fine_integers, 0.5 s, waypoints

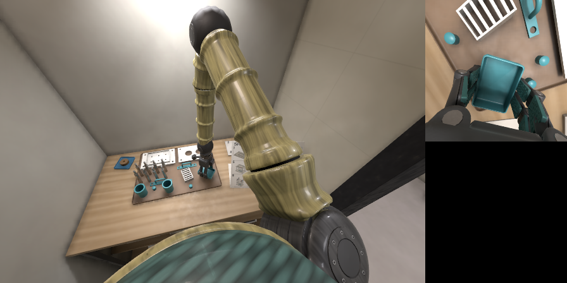R 574 -326 67, 0 0 -100, 48 -88 0, 67. Base. Head -36 43. Camera 118 -48 827, 59 -42 -68, -58 -81 0
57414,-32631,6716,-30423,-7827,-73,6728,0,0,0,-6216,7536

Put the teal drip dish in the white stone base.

64456,-43200,8585,-29359,-11145,-38,6152,-3,0,1,-6196,7530
